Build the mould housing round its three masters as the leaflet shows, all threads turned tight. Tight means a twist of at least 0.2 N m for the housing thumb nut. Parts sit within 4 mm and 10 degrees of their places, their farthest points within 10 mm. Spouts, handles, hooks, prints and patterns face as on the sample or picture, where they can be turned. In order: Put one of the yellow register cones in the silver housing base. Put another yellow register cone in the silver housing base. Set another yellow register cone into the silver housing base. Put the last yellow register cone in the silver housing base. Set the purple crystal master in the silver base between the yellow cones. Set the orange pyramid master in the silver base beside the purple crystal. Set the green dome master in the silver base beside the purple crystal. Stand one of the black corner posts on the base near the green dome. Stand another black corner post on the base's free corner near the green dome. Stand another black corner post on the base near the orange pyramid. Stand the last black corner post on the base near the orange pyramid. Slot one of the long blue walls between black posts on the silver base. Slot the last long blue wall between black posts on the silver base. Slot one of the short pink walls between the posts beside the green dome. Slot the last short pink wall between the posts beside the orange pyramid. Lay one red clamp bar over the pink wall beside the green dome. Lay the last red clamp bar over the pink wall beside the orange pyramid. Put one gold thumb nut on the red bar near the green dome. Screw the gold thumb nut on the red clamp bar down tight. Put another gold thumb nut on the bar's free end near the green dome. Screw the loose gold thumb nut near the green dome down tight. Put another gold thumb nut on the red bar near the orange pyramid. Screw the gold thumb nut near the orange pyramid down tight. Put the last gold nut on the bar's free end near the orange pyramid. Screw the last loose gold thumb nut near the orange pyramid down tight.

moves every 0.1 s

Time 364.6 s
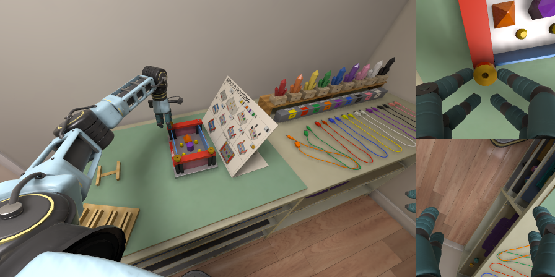C545 R619583277500600500424500565112t519434631i519566631m481566631r481434631e617524200 L452621394500600500521500402029t518522631i519477631m481486629r481515629e425570322 E527545

L504499489500432500500i500498500m500495501r500505501
L507499490500429500500i500501500m500494501r500505501
L509499492500429500500i500501500r500505502
L510500494500429500500m500496501r500504501
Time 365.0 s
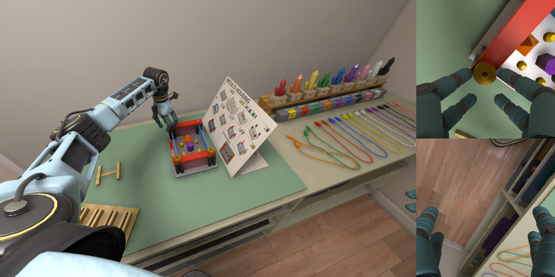C545 R619583277500600500424500565112t519434631i519566631m481566631r481434631e617524200 L454621391500600500582500442032t518524631i519476631m481481630r481519630e423571321 E527545

L511499497500429500500m500497501r500503501e509507501
L511500499500429500500t500499500e512508502
L511500501500429500500e514507503
L510499503500429500500r500501500e515505504
